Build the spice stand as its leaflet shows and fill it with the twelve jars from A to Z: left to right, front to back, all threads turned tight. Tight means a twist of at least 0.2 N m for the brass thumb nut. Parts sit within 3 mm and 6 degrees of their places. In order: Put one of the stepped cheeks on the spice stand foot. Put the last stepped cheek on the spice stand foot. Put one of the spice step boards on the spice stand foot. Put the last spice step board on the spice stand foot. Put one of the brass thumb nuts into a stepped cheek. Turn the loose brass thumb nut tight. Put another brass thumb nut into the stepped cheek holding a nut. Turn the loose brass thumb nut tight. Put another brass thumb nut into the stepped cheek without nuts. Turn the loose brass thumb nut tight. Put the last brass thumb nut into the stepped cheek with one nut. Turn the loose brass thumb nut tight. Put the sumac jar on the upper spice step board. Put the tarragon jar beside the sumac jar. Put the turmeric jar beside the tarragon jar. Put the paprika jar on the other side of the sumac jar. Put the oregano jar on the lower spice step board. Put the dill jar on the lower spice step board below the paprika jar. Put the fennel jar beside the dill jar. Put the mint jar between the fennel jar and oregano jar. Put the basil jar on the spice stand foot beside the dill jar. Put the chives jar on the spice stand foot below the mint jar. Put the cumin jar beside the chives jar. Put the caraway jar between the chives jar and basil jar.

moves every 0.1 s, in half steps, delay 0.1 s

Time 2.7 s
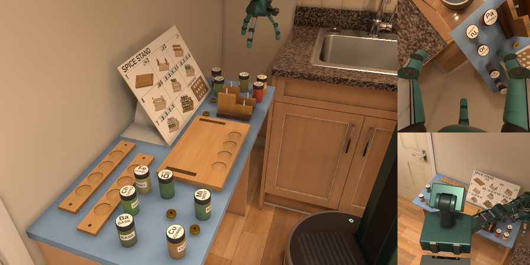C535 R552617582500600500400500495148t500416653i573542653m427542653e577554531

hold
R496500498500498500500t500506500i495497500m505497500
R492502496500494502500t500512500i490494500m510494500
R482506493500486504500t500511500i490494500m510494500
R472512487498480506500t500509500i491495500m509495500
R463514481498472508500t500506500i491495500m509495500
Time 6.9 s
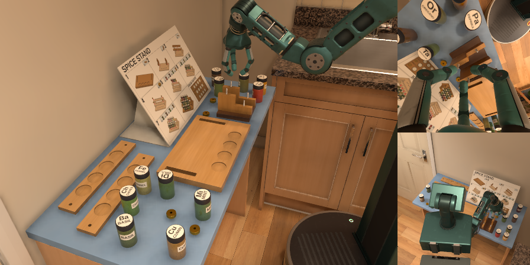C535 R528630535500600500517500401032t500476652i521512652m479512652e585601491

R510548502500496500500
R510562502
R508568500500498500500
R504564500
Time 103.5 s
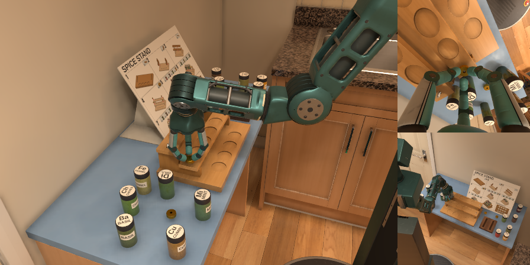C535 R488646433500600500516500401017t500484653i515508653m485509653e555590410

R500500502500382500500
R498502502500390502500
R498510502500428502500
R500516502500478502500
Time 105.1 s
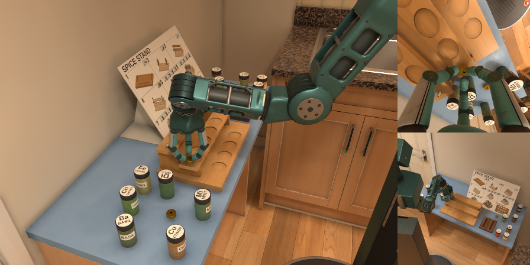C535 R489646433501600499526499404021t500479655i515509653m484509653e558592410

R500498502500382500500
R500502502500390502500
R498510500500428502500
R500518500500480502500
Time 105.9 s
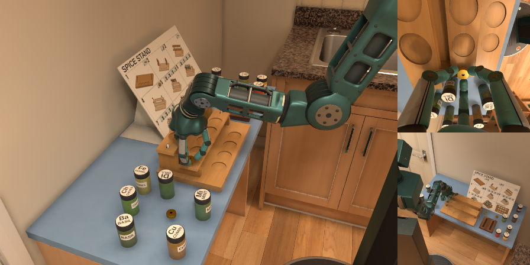C535 R489648433500600499548500412024t500478655i516509654m483510653e563594410

R496500500502620500500
R498496502502612498500
R500488502502574498500i499500500
R500480502502524498500
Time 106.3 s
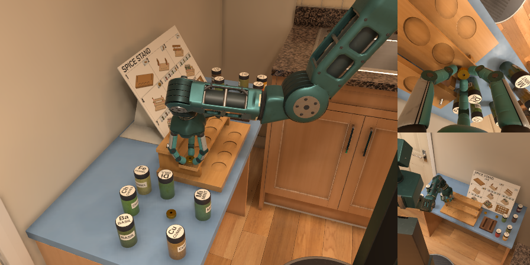C535 R489647433500600500479500402026t500476656i517510654m483510653e551588410

R500484500502460500500
R500494500500412500500
R502500500500388498500
R502500502500384500500
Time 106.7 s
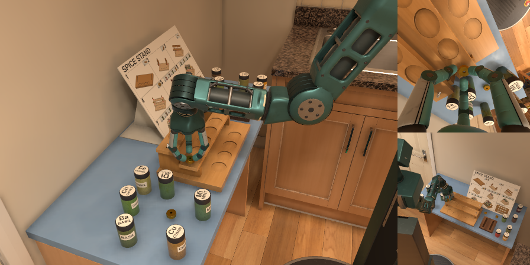C535 R488646433501600500527500404025t500476656i516509654m484509653e558592410

R502500502500382500500
R500500502500390500500
R498498502500428502500
hold
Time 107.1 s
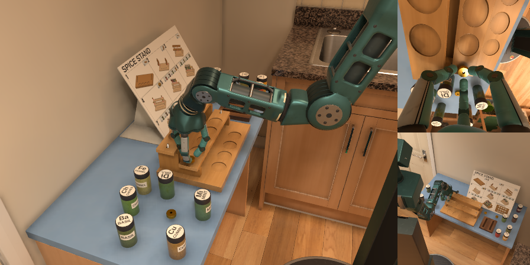C535 R489645434501600501583500445024t500477655i516509654m484509653e567595411

Rt500498500
Rt500497501
R498502498t500496501
R498510498
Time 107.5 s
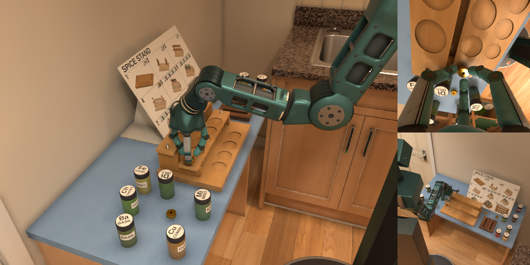C535 R489645434500600501584500446024t500476655i516509654m484509653e568595411

R500520498500508500500t500495501
R500518498500546500500
R498512498498588498500
R494506503500612498500
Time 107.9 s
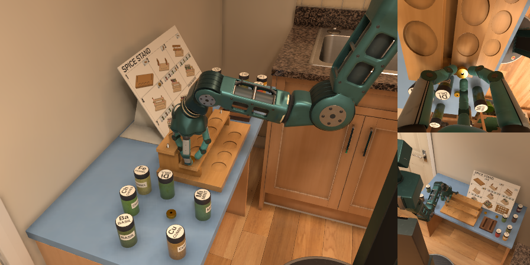C535 R489648433500600500565500424026t500474656i516509654m484509653e565595410

R494504503500620498500t500497501
R496500502502620500500
R500496502502612500500
R500488502502574500500i499500500
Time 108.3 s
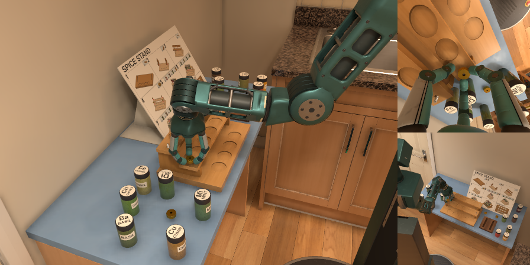C535 R489648433500600500489500401029t500471657i517510654m483510653e553589410

R500482500502524498500
R500486500500460498500
R500494500500412498500
R504498502500388500500
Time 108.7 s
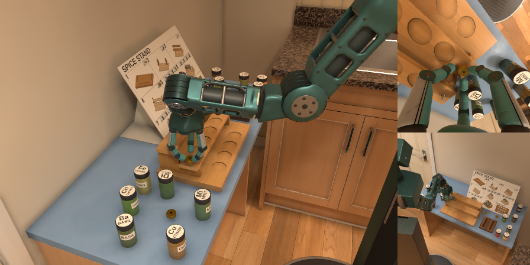C535 R488646433500600500496500400029t500471657i517510655m484509653e552589410

R502498500500382500500
R502500500500382500500
R500502502500390500500
R500510502500430502500t500499500
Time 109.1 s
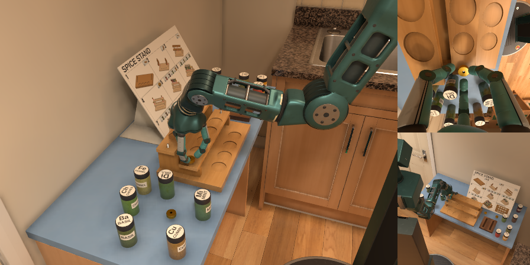C535 R489645433501600501577499436027t500473656i517510655m484509653e566595411

R496520500498478502500
R498520498498540500500t500494501
R496518498498588498500t500495501m499501501
R494514501500614498500t500498501m495503503
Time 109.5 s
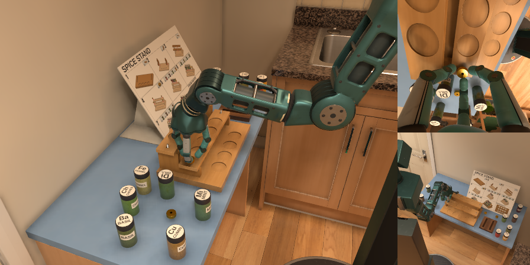C535 R489646433499600500565500424025t500471656i517510655m487507651e565595410

R496512502500620498500t500502500m494503503
R498512502500622498500t500499500m497502502
R500510502502614496500
R500500502502576496500
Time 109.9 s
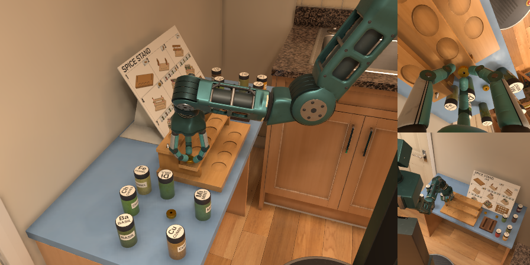C535 R488647433499600499489499401025t500470657i517510655m489506649e552589410

R502492504502524496500
R500492504502462498500
R502494502502414498500
R504498498500388500500
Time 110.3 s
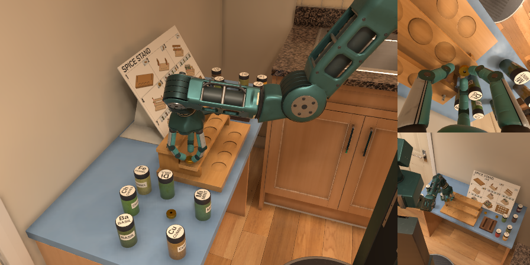C535 R488646433501600500506500400028t500470657i517510655m485508652e555590410

R504498500500384500500
R502500500500382500500
R500502502500390500500
R498510502500428502500
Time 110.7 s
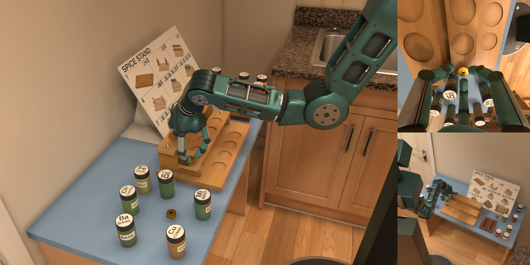C535 R489645433501600501577499436026t500472656i517510655m485509652e566595411

R496520500500478502500t500497501
R498522498498540498500
R498520496496588496500t500496501
R494514499498614498500t500498500m495503503
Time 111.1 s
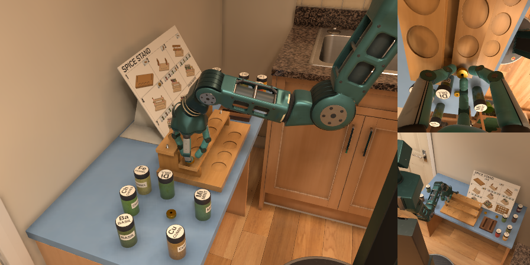C535 R489647433500600500565500424023t500472656i517510655m489506649e565595410

R494510501500620498500t500499500m495503503
R496508502502622498500m497502502
R498506504502614498500m496502503
R498498504502576498500
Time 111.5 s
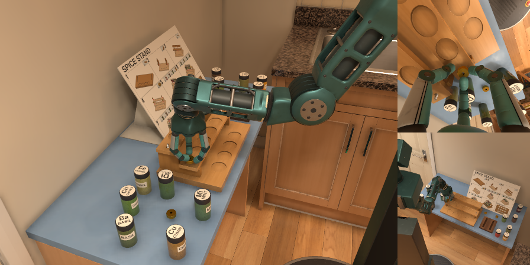C535 R489647433499600500499500400023t500471656i517510655m491505648e556591410

R500488504502526498500
R500490502502462498500
R502494500500412498500
R504498500500388498500
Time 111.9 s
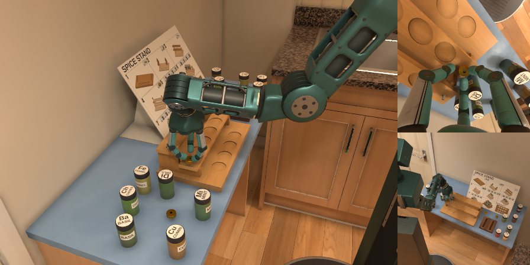C535 R488646433500600500507500400026t500471656i517510655m487507651e555590410

R504498500500384500500
R502500500500382500500
R500502502500390502500
R498510502500430502500
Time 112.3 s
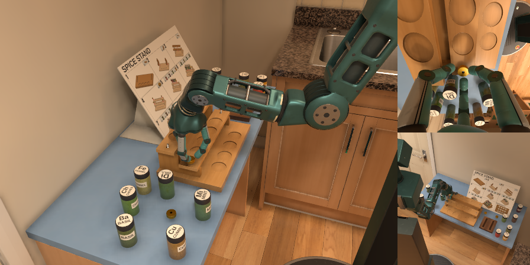C535 R489645433501600500577500436024t500473656i517510655m487507651e566595411

R498520500500480502500t500497501
R496522498498540498500
R496516498498588498500
R494512499498614498500t500497501m495503503
